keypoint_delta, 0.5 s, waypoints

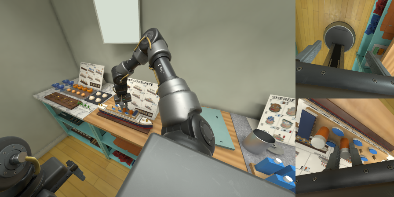R -177 487 566, -6 99 15, -93 0 -36, 24. L -228 363 51, 0 100 0, 45 0 89, 110. Base. Head -63 35. Camera 631, 0 58 81, 100 0 0

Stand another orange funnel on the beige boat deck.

R500502500512501505488501496 L500500501 B500500500
